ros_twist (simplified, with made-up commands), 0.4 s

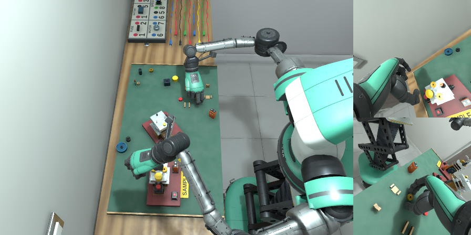R 418 -369 27, 0 0 -100, -25 97 0, 30, tips 15 24 124, 24 69 125, 6 69 125, -10 40 66, -22 39 60. L 606 80 213, 0 0 -100, -100 0 0, 38, tips 15 -10 114, 15 -83 115, 6 -43 74, -10 -41 66, -22 -39 60. Base. Camera 488 522 1157, 2 -57 -82, -100 -2 0

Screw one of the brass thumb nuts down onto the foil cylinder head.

right_twist: {linear: {x: 0.000, y: 0.000, z: 0.000}, angular: {x: 0.00, y: 0.00, z: 0.00}}
right_gripper: {position: 0.021}
right_thumb: {thumb_x: 0.001, thumb_y: 0.014, thumb_z: 0.000}
right_index: {index_x: 0.000, index_y: -0.008, index_z: 0.001}
right_middle: {middle_x: 0.000, middle_y: -0.009, middle_z: 0.000}
right_ring: {ring_x: 0.000, ring_y: 0.000, ring_z: 0.000}
right_little: {little_x: 0.000, little_y: 0.000, little_z: 0.000}
left_twist: {linear: {x: 0.000, y: 0.000, z: 0.000}, angular: {x: 0.00, y: 0.00, z: 0.00}}
left_gripper: {position: 0.038}
left_thumb: {thumb_x: 0.000, thumb_y: 0.000, thumb_z: 0.000}
left_index: {index_x: 0.000, index_y: 0.000, index_z: 0.000}
left_middle: {middle_x: 0.000, middle_y: 0.000, middle_z: 0.000}
left_ring: {ring_x: 0.000, ring_y: 0.000, ring_z: 0.000}
left_little: {little_x: 0.000, little_y: 0.000, little_z: 0.000}
cmd_vel: {linear: {x: 0.000, y: 0.000}, angular: {z: 0.000}}
